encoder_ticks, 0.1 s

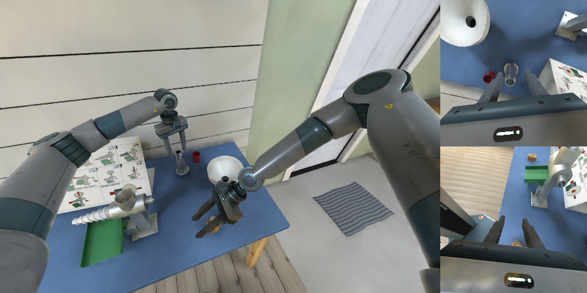R joints 104 12 -134 122 135 -5 120, 364 104 136, -30 64 -71, 91 42 0, 50. L joints 77 38 -70 88 -101 101 95, 673 259 191, -1 0 -100, -74 67 0, 62. Torso joints 734. Base. Camera 141 9 689, 76 7 -64, 9 -100 0
3233,2184,519,3438,3579,1986,3417,50,2919,2480,1248,3046,898,3194,3126,62,734,0,0,2048

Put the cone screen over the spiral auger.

3234,2183,519,3438,3579,1987,3417,50,2920,2456,1240,2952,875,3166,3050,62,734,0,0,2048
